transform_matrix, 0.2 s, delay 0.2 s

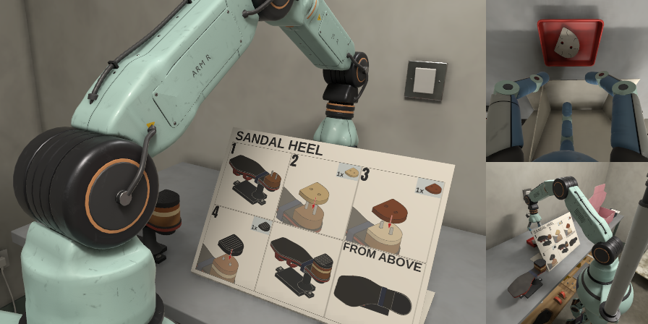R 505 -248 131, -17 5 -98, -75 -66 9, 64, tips 0 -40 146, 35 20 147, -35 20 147. Base. Camera -429 -278 497, 92 22 -32, 24 -97 1
matrix: 0.641 -0.749 -0.165 0.505 -0.753 -0.656 0.052 -0.248 -0.147 0.091 -0.985 0.131; gripper: 0.064; thumb: 0.000 -0.040 0.146; index: 0.035 0.020 0.147; middle: -0.035 0.020 0.147
base: 0.000 0.000 0.000

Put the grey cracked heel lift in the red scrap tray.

matrix: 0.644 -0.751 -0.149 0.501 -0.754 -0.655 0.045 -0.245 -0.131 0.083 -0.988 0.139; gripper: 0.065
